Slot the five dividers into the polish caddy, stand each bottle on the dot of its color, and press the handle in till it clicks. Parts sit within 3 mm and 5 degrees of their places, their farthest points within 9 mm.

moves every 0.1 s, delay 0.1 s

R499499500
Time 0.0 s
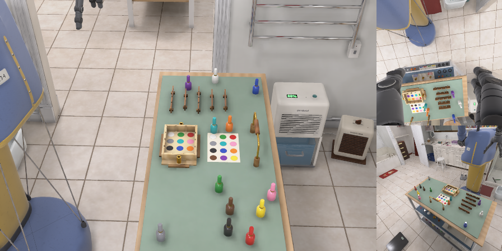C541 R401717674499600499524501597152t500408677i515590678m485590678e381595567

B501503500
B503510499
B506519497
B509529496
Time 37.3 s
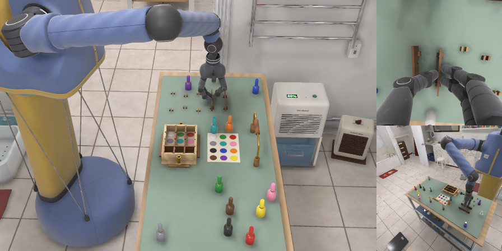C541 R527813663500600500400500503003t500487677i515513678m485512679e480675579

Rt500501499i500499500m500497499
Rt500507497i500497498m500494497
Rt500514494i500493496m500490496
R500498501t500517492i500489495m500487494
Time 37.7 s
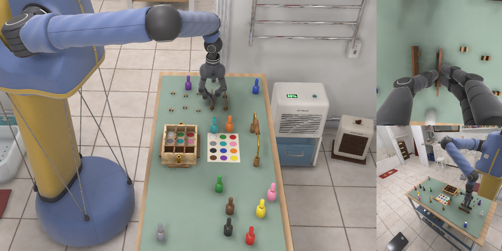C541 R527813663500600500400500503002t500487677i515511678m485511678e480675579

R500492501
R499485501500501500500t500515493
R497480497500504500500m500487495
R494478490500507500500
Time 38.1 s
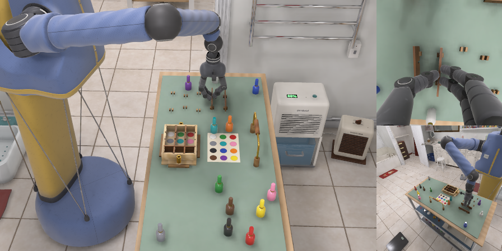C541 R527810663500600500400500504000t500489676i515511677m485510678e480674579

R489480481499511501500
R486485473499515501500e488493475
R484489470499518501500e487496473
R485491470499519502500e487498473
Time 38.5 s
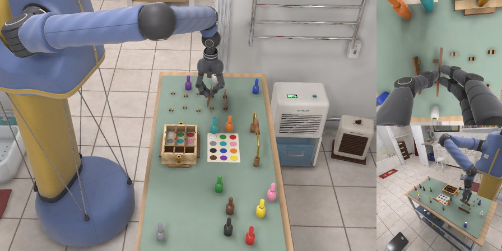C541 R523803656500600499402500519000t500489676i515511677m485510678e475669571

R485493472499519502500
R486493474499519502500
R486494474499519501500
R487495475499519501500
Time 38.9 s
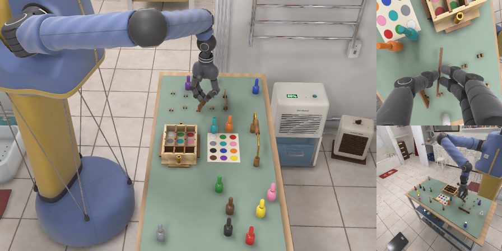C541 R517799642498600499412499548000t500489676i515511677m485510678e468669556

R486496475499519502500
R486496475499519502500e486502477
R487496475499519501500e486501479
R488496475498519501500
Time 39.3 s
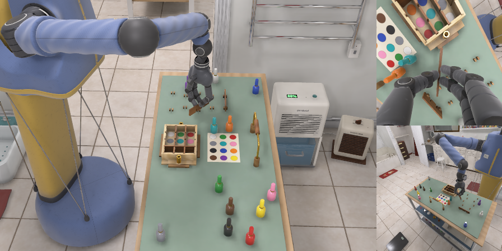C541 R511798631496600499429498570000t500489676i515511677m485510678e462669546

R487496475499518502500
R486496475499518502500
R486497474499519501500
R487497474499519501500e482503478
